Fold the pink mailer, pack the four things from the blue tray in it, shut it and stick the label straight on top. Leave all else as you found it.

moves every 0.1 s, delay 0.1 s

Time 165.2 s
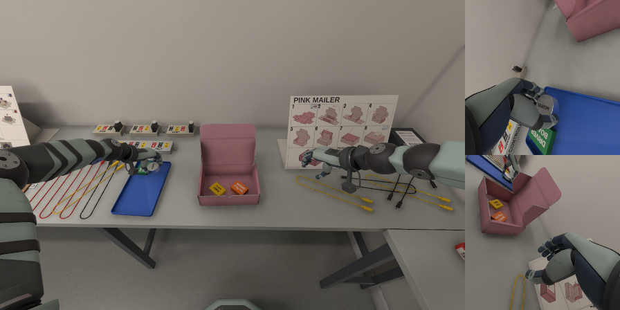C548 R563620342490599514439483578040t513513605i517565605m503566605r490566602e606536264 L421651370500600500444500417038t513486604i518436605m503435605r489441602e405562292 E500547

hold
L505480493e496487493
L513463486500502500500
L524468476501504500500
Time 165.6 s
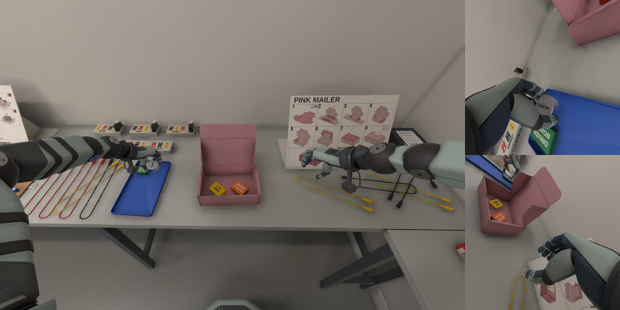C548 R563620342490599514439483578040t513513605i517565605m503566605r490566602e607536263 L423645368500600500444500417038t513486604i518436605m503435605r489441602e404559290 E500547

L534484467500505500500
L538492464500505500500
L538494464500505500500
L538494463499505500500
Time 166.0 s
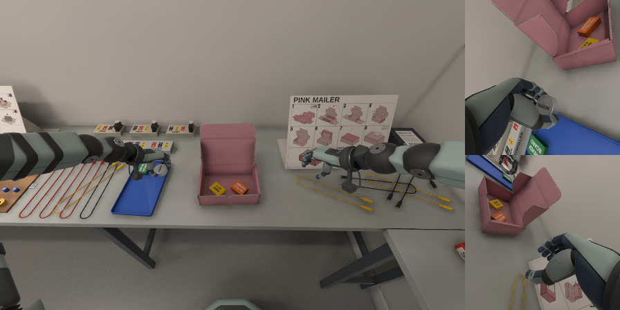C548 R563620342490599514439483578040t513513605i517565605m503566605r490566602e606536264 L438638355500600501438500422038t513486604i518436605m503435605r489441602e403547285 E500547

L539494464499505500500
L542495469500505500500
L546496475500505500500e514493507
L549499485
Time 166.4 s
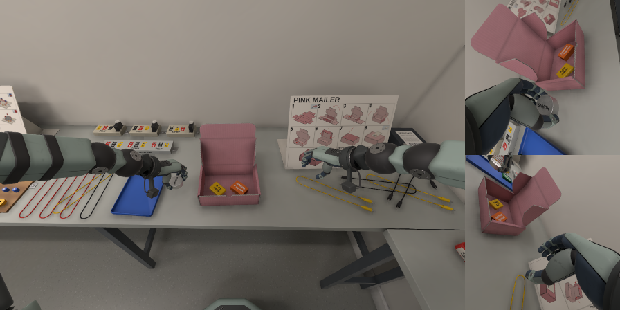C548 R563620342490599514439483578040t513513605i517565605m503566605r490566602e606536264 L456636341500600500432500426038t513486604i518436605m503435605r489441602e405540282 E500547

L551502495
L552502504
L552502509500501499500
L551502511
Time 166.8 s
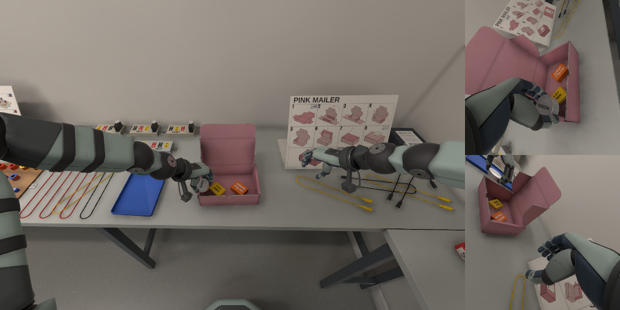C548 R563620342490599514439483578040t513513605i517565605m503566605r490566602e606536264 L478637340499600500431499428038t513486604i518436605m503435605r489441602e419539290 E500547

L550502513
L547505515
L544511515
L531526514
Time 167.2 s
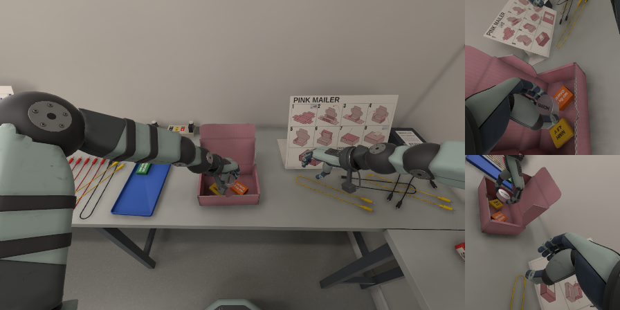C548 R563620342490599514440483578040t513513605i517565605m503566605r490566602e606536264 L500639346500600500430500428038t513486604i518436605m503435605r489441602e437542298 E500547

L517538512
L505534507
L500520502t500487498i499508499m501505499
L498508499t500496500i500503500m500502500
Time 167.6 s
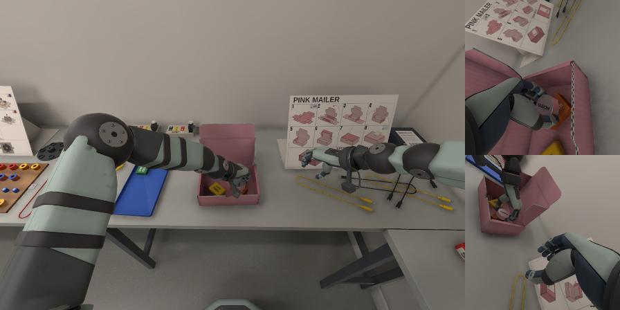C548 R563620342490599514440483578040t513513605i517565605m503566605r490566602e606536263 L507653351500600499430500428038t513486604i518436605m503435605r489441602e448554303 E500547

Lt500501500i500499500m500499500r500499500
hold
Li500499500m500499500r500498500
Lt500501500i500499500m500499500r500498500
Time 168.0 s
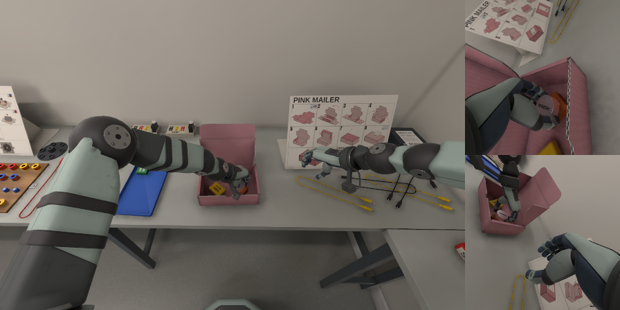C548 R563620342490599514440483578040t513513605i517565605m503566605r490566602e606536263 L507654351500600500430500428042t512488605i518435605m503434605r489440602e448556304 E500547

Lt500503500i500497500m500497500r500497500
Lt500507500i500493500m500494500r500492500
Li500493500m500493500r500488500
Lm500496500
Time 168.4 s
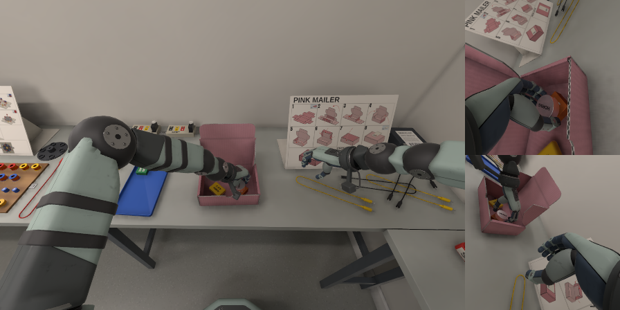C548 R563620342490599514439483578040t513513605i517565605m503566605r490566602e606536263 L507654351500600500430500428050t512493605i518430606m503429606r489434602e448556304 E500547

Lr500494500
Li499499500
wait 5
L498500499
hold
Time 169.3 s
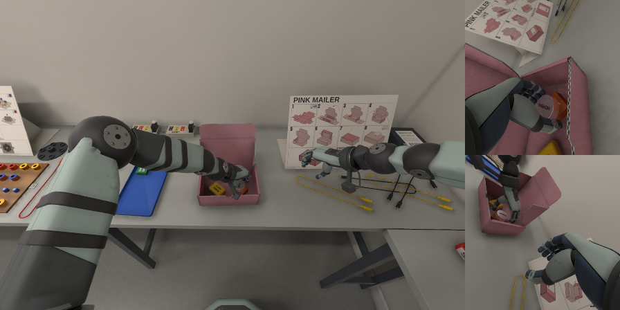C548 R563620342490599514439483578040t513513605i517565605m503566605r490566602e606536263 L507654351500600500430500428056t512495605i517426605m503427605r489426602e448556304 E500547

hold
hold
L498482498e495490497
L495466495e490477492
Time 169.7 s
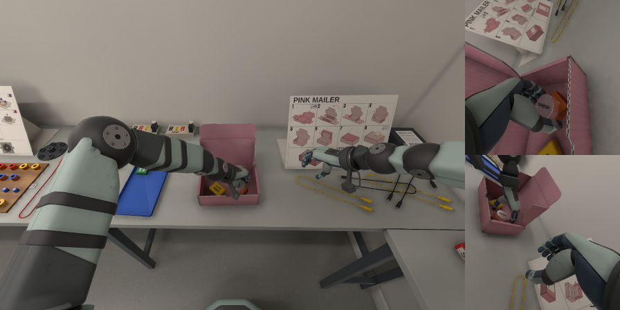C548 R563620342490599514439483578040t513513605i517565605m503566605r490566602e606536263 L507654350500600500430500428056t512495605i517426605m503427605r489426602e448556304 E500547

L485462489t500499500e482471488
L473466484e473472485
L460477482e464478484
L451491482e460487485
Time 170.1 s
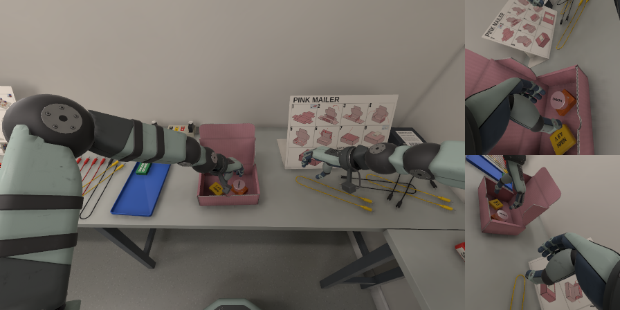C548 R563620342489599514440483578040t513513605i517565605m503566605r490566602e606536263 L498638346500600500430500428056t512495605i517426605m503427605r489426602e439544299 E500547

L448497485e459493485
L447498486e458495482
L447497488500499501500e459498480
L447496492500498501500e461500478
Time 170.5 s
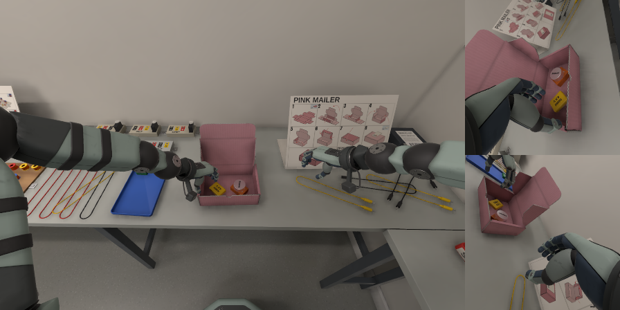C548 R563620342490599514439483578040t513513605i517565605m503566605r490566602e606536263 L476637339500600500431500428056t512495605i517426605m503427605r489426602e421539291 E500547

L447497498500494500500
L451497503500489500500
L459498507500485500500
L469499509500482500500
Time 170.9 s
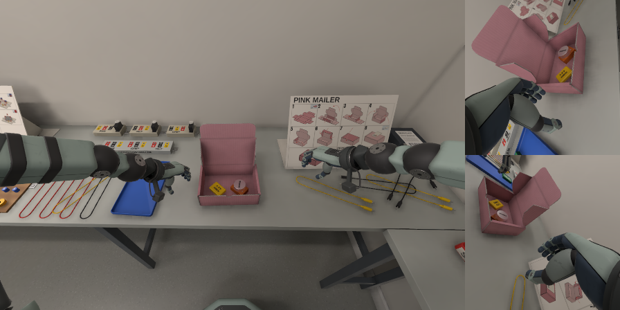C548 R563620342490599514439483578040t513513605i517565605m503566605r490566602e607536264 L454635340500600500440500420056t512495605i517426605m503427605r489426602e406539282 E500547

L475499510500481501500
L478498511500481501500
L478498511500481500500
L479499510500482500500
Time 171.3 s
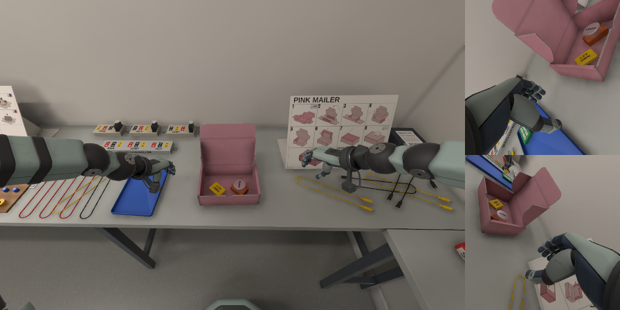C548 R563620342490599514439483578040t513513605i517565605m503566605r490566602e606536264 L443635344500600500465500406056t512495605i517426605m503427605r489426602e403539279 E500547

L479499510500481500500
L480500510500481500500
L481500510500481500500
L482500510500481501500
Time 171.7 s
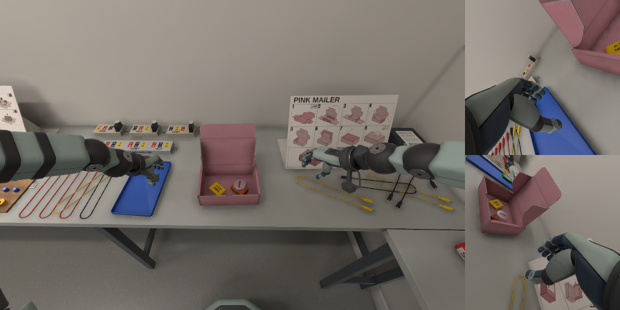C548 R563620342490599514439483578040t513513605i517565605m503566605r490566602e606536264 L434635349501600500494500400056t512495605i517426605m503427605r489426602e405539280 E500547

L484500510500482501500
L486500511501482500500
L487501511501482500500
L487501511500482500500
